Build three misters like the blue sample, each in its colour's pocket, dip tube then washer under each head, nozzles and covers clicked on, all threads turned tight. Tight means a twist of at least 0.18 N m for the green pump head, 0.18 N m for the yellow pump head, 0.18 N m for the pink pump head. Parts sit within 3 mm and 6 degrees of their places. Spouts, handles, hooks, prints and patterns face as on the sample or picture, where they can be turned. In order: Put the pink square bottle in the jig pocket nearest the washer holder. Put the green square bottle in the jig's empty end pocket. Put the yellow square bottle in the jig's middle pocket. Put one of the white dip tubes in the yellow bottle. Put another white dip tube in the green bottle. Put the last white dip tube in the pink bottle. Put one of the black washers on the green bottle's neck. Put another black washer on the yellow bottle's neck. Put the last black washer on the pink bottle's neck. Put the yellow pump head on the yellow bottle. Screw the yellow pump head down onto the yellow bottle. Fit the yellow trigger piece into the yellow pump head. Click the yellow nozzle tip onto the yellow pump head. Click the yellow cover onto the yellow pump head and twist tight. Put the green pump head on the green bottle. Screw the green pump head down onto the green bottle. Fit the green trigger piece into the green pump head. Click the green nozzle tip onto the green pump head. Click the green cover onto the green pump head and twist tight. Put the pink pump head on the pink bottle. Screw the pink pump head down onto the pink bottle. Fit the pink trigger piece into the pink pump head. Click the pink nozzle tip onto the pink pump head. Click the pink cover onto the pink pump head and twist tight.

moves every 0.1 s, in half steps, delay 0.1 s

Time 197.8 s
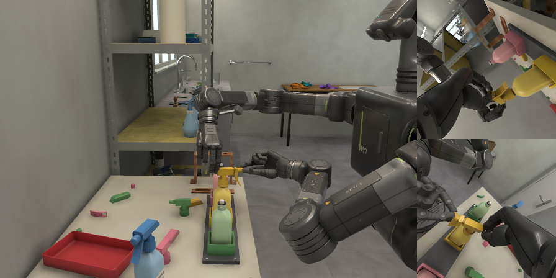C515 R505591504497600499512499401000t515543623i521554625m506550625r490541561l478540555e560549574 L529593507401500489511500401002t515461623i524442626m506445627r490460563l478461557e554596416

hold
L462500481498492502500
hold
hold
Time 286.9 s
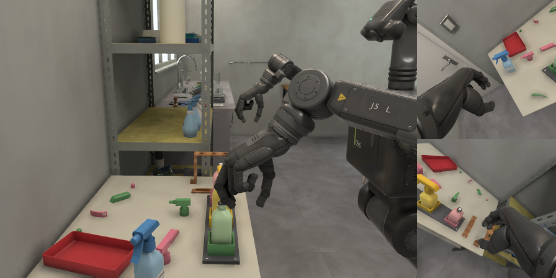C515 R539565565499600500400499502031t515524624i524569626m506570625r490540566l479539559e617543615 L517567397500600500600500497037t514479624i523428625m507427626r490460566l479461560e600531344

hold
hold
hold
hold
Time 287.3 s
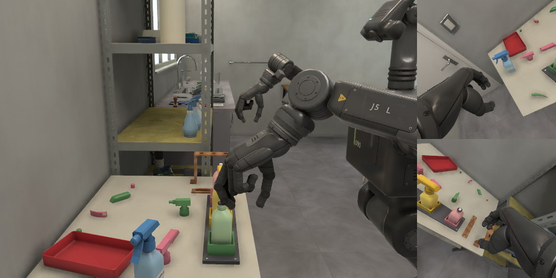C515 R539564564499600500400499502031t515524624i524569626m506570625r490540566l479539559e617543615 L517567396500600500600500497037t514479624i523428625m507427626r490460566l479461560e600531344

R496502500t500499500i500501500
R484512490500492500500t500494500i500506500m500506500
R467526477500484500500t500492500i500508500m500508500
R445544459500468500500i500506500m500506500
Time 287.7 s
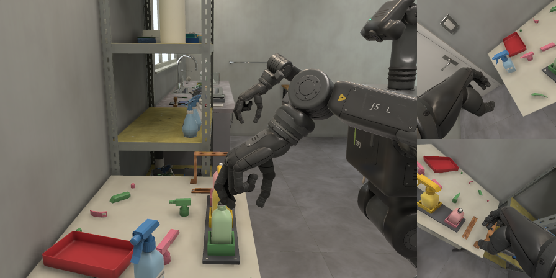C515 R536567562499600500400499497041t514519624i524575626m506575625r490540566l479539559e615543615 L517567396500600500600500497037t514479624i523428625m507427626r490460566l479461560e600531344

R425556448500454500500
R412566440500438500500
R408568436500426500500
R408568436500420500500
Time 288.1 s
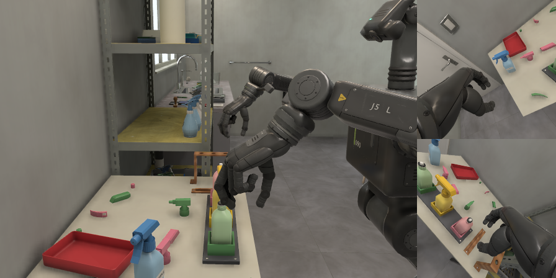C515 R520579551501600500409501459046t514516624i524577626m506577625r490540566l479539559e600543612 L517567396500600500600500497037t514479624i523428625m507427626r490460566l479461560e600531344

R406568434500416502500
R406570434498412502500e380522443
R408570434498412502500
R408572436500416502500
